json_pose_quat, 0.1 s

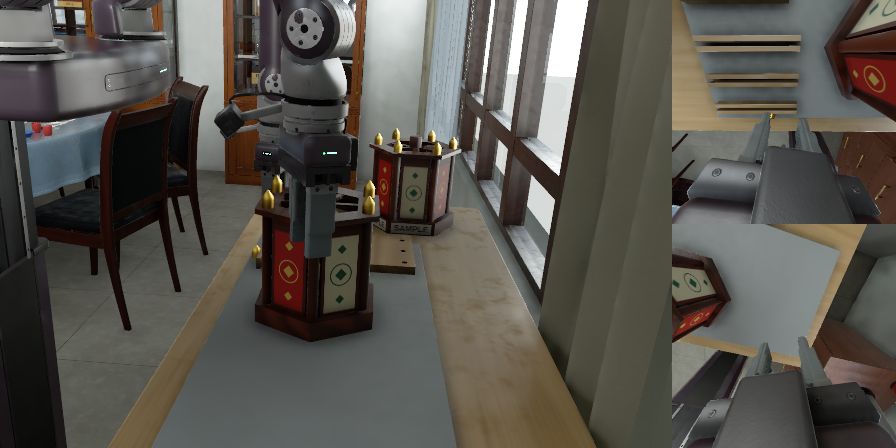R 433 -282 230, 0 0 -100, 44 -90 0, 40. L 322 156 126, -2 0 -100, -18 -98 0, 38. Base. Camera 497 -927 471, -5 94 -32, 100 7 4
{"right": {"position": [0.433, -0.282, 0.230], "rotation": [0.002, -0.974, -0.226, 0.000], "gripper": 0.040}, "left": {"position": [0.322, 0.156, 0.126], "rotation": [0.001, 0.996, -0.089, -0.007], "gripper": 0.038}, "base": [0.000, 0.000, 0.000]}

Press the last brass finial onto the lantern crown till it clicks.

{"right": {"position": [0.433, -0.282, 0.231], "rotation": [0.002, -0.974, -0.226, -0.001]}, "left": {"position": [0.300, 0.168, 0.103], "rotation": [0.001, 1.000, -0.015, -0.004]}}
